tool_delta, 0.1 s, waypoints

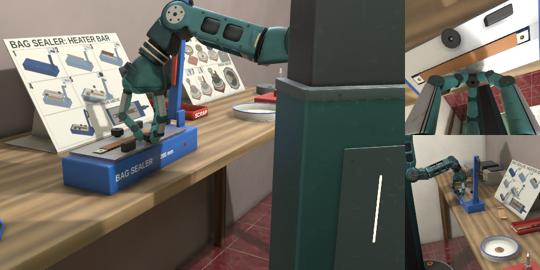R -112 245 923, 0 100 1, 99 -1 16, 19, tips 0 -17 151, 16 9 151, -16 9 151. Base. Camera 326, 0 26 97, 100 0 0

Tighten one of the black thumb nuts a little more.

R501500499501500513485t500523486i470483477m531482477 B500500500
